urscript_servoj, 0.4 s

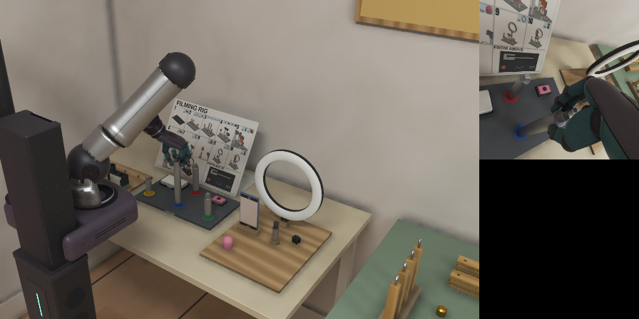R joints 33 47 67 123 86 -73 -49, 462 50 934, 0 0 -100, 71 -71 0, 17, tips 15 32 123, 23 63 124, 6 64 124, -10 40 63, -21 39 56. Torso joints 704. Base. Camera -679 -1016 1781, 72 50 -47, 58 -81 2
servoj([0.5772, 0.8287, 1.1681, 2.1478, 1.5096, -1.2823, -0.8468])
rq_move(211)
set_thumb([0.015, 0.032, 0.123])
set_index([0.023, 0.063, 0.124])
set_middle([0.006, 0.064, 0.124])
set_ring([-0.010, 0.040, 0.063])
set_little([-0.021, 0.039, 0.056])
set_torso([0.704])
set_base([0.000, 0.000, 0.0000])

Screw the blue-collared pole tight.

servoj([0.4395, 0.8886, 1.1140, 1.9704, 1.7552, -1.5093, -0.5472])
rq_move(250)
set_thumb([0.018, 0.053, 0.116])
set_index([0.022, 0.053, 0.122])
set_middle([0.006, 0.053, 0.120])
set_ring([-0.010, 0.041, 0.058])
set_little([-0.021, 0.040, 0.053])
set_base([0.000, 0.000, 0.0005])
